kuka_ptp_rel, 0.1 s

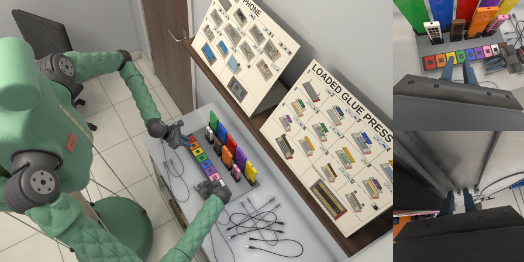R joints 40 31 -72 87 94 -64 97, 627 2 16, -36 61 -71, -87 -50 0, 23. L joints 25 49 -65 132 2 -82 74, 574 165 179, 66 2 -75, 2 -100 -1, 23. Torso joints 916. Base. Camera 578 -699 1625, 2 54 -84, 100 -9 -3

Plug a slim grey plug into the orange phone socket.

R: GRIP(0.0)
L: GRIP(41.6)
